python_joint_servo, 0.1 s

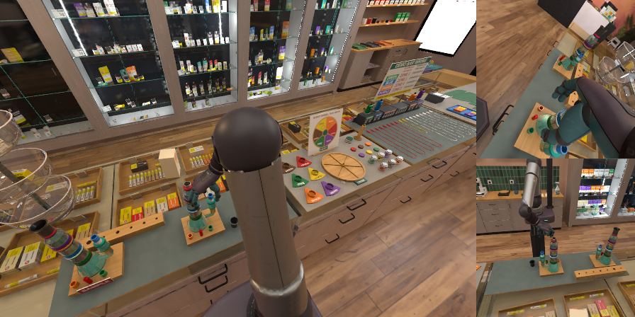R joints -6 26 -18 104 -134 -71 57, 446 53 277, -8 -1 -100, -1 100 -1, 61, tips 15 10 124, 23 85 125, 6 86 125, -10 40 65, -21 39 59. Torso joints 933. Base. Camera 19 120 866, 68 -31 -66, -41 -91 0
arm.servo_j([-0.102, 0.460, -0.305, 1.812, -2.344, -1.247, 0.999])
arm.gripper.move(0.061)
arm.move_thumb(0.015, 0.010, 0.124)
arm.move_index(0.023, 0.085, 0.125)
arm.move_middle(0.006, 0.086, 0.125)
arm.move_ring(-0.010, 0.040, 0.065)
arm.move_little(-0.021, 0.039, 0.059)
torso.move(0.933)
base.move(0.000, 0.000, 0.000)

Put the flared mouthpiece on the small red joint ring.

arm.servo_j([-0.008, 0.548, -0.317, 1.913, -2.255, -1.126, 0.806])
arm.gripper.move(0.056)
arm.move_thumb(0.015, 0.012, 0.124)
arm.move_index(0.023, 0.082, 0.125)
arm.move_middle(0.006, 0.083, 0.125)
arm.move_ring(-0.010, 0.040, 0.066)
arm.move_little(-0.021, 0.039, 0.060)
